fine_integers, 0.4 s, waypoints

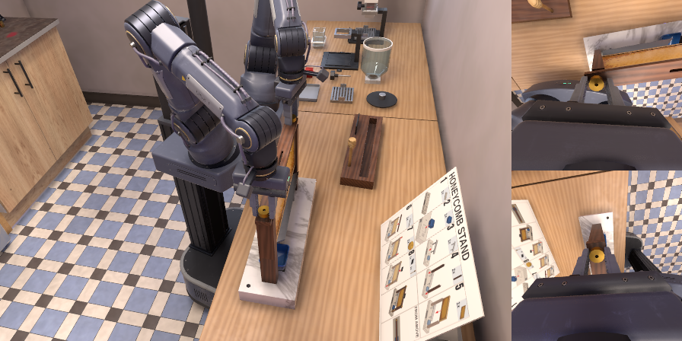R 385 -411 318, 0 0 -100, -97 -23 0, 27. L 288 -56 321, 0 0 -100, 3 -100 0, 35. Base. Camera 696 -938 981, -39 64 -66, 88 47 -6
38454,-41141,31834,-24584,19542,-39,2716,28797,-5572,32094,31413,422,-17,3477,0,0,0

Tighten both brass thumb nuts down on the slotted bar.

38401,-41153,31732,-23548,20782,3,1883,28750,-5576,32135,31363,-1220,76,1877,-1,-1,-1
